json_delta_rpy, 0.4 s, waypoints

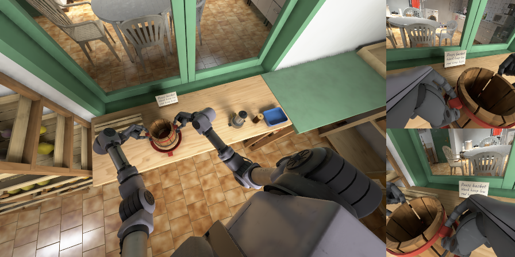R 499 -170 152, 7 68 -73, 96 -25 -14, 10, tips 15 29 124, 22 63 125, 5 45 63, -12 43 56, -28 40 51. L 577 1 153, -45 -49 -75, -83 54 15, 9, tips 15 -30 124, 22 -63 125, 5 -45 63, -12 -43 56, -28 -40 51. Base. Head -41 68. Camera 203 -38 877, 28 -25 -93, -66 -75 0

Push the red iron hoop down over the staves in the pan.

{"right": {"position": {"x": 0.2, "y": 0.7, "z": 0.2}, "rotation": {"roll": 0.1, "pitch": 0.0, "yaw": 0.3}, "grip": 0.20, "thumb": {"thumb_x": 0.9, "thumb_y": -9.2, "thumb_z": -0.2}, "index": {"index_x": 1.2, "index_y": 8.7, "index_z": 0.1}, "middle": {"middle_x": 0.0, "middle_y": -1.0, "middle_z": 3.0}, "ring": {"ring_x": 0.0, "ring_y": -1.0, "ring_z": 3.0}, "little": {"little_x": 0.0, "little_y": -1.0, "little_z": 2.0}}, "left": {"position": {"x": -0.2, "y": 0.0, "z": 0.2}, "rotation": {"roll": 0.0, "pitch": 0.0, "yaw": -0.3}, "grip": 0.20, "thumb": {"thumb_x": 1.1, "thumb_y": 9.1, "thumb_z": 0.0}, "index": {"index_x": 1.2, "index_y": -8.7, "index_z": 0.1}, "middle": {"middle_x": 0.0, "middle_y": 1.0, "middle_z": 3.0}, "ring": {"ring_x": 0.0, "ring_y": 1.0, "ring_z": 3.0}, "little": {"little_x": 0.0, "little_y": 1.0, "little_z": 2.0}}, "base": {"forward": 0.1, "left": 0.3, "turn_left": 0.0}}
